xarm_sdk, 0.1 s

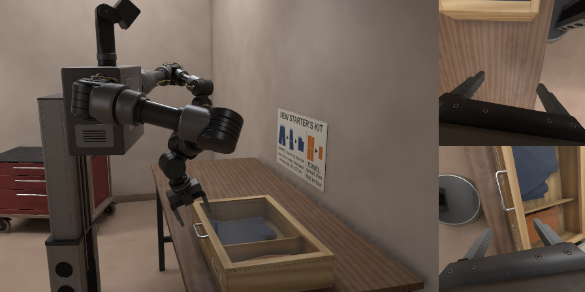R 345 -126 203, 32 25 -91, 90 21 37, 88. L 353 443 303, 0 0 -100, -100 -2 0, 110. Base. Camera 415 -1374 717, 1 98 -22, 100 -1 -1
right.set_servo_cartesian([344.6, -126.4, 202.9, 157.9, -9.3, 106.9])
right.set_gripper_position(682)
left.set_servo_cartesian([353.0, 442.5, 302.6, -179.7, -0.1, -88.9])
left.set_gripper_position(850)
base.move(0.0, 0.0, 0.0)

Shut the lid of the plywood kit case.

right.set_servo_cartesian([353.9, -163.8, 227.6, 157.7, -9.3, 107.0])
right.set_gripper_position(775)
left.set_servo_cartesian([352.7, 443.1, 302.4, -179.7, -0.1, -88.9])
